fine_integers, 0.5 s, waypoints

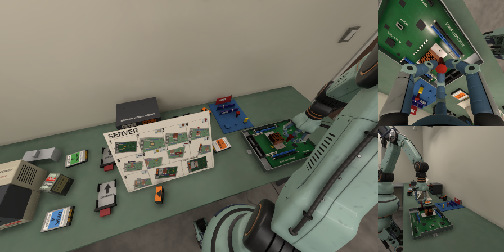R 268 -384 133, 0 0 -100, -30 96 0, 19, tips 0 -16 146, 16 9 146, -16 9 146. Base. Camera 42 190 695, 59 -17 -79, -27 -96 0
26811,-38377,13342,4682,-31015,52,1899,0,-1632,14624,1563,911,14634,-1569,896,14650,0,0,0

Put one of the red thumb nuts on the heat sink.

27005,-38363,10901,4683,-31018,60,424,0,-429,14038,-100,150,13733,55,-49,13726,0,-25,-1
